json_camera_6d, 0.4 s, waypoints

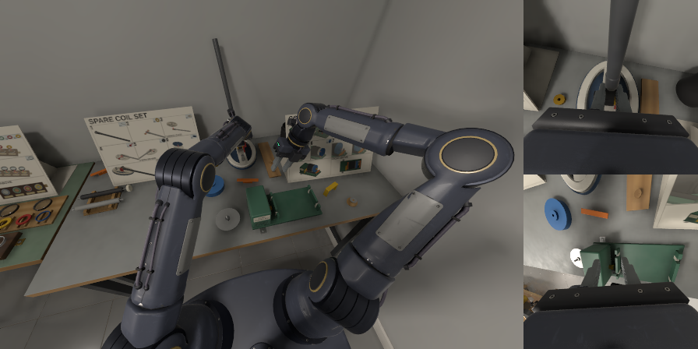R 66 -25 649, -36 64 68, 90 5 43, 38. L -112 -168 834, -15 -3 99, 96 -26 14, 17. Base. Camera 649, 0 -65 -76
{"right": {"position": [0.066, -0.025, 0.649], "rotation": [-0.237, -0.767, 0.596, 0.904, 0.051, 0.425], "gripper": 0.038}, "left": {"position": [-0.112, -0.168, 0.834], "rotation": [-0.254, -0.965, -0.068, 0.956, -0.261, 0.135], "gripper": 0.017}, "base": [0.000, 0.000, 0.000]}

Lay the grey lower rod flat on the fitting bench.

{"right": {"position": [0.066, -0.024, 0.647], "rotation": [-0.237, -0.768, 0.594, 0.904, 0.049, 0.424], "gripper": 0.038}, "left": {"position": [-0.160, -0.178, 0.716], "rotation": [-0.579, -0.812, 0.072, 0.815, -0.575, 0.062], "gripper": 0.000}, "base": [0.000, 0.000, 0.000]}
